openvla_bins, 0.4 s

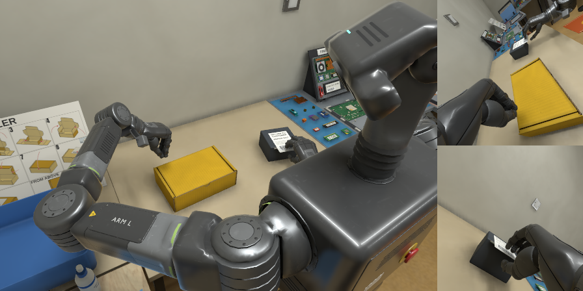R 260 22 1077, -21 3 98, -16 -99 -1, 23, tips 15 29 124, 21 67 125, 4 67 125, -13 67 122, -27 70 109. L -175 25 942, 5 71 70, -74 49 -45, 0, tips 14 -40 125, 21 -49 125, 4 -50 125, -12 -51 122, -28 -53 109. Base. Camera 1566, 2 -76 -65

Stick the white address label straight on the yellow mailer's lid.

125 122 137 128 128 128 64 128 128 128 128 128 128 128 128 128 128 128 128 128 128 128 128 128 128 128 128 128 1 128 128 128 128 128 128 128 128 128 128 128 128 128 128 128 128 128 128
